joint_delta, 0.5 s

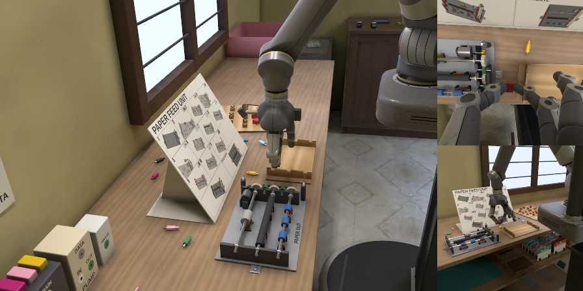R joints -64 30 -29 122 12 39 94, 410 267 100, 1 -4 -100, 10 -99 4, 11, tips 0 -19 175, 30 95 176, 0 15 178, -30 94 177. Torso joints 782. Base. Camera 146 1275 686, 35 -81 -46, -93 -37 -6

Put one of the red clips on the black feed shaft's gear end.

R441551517420501534562489t500509497i500501500m500485494r500500500 B500500500
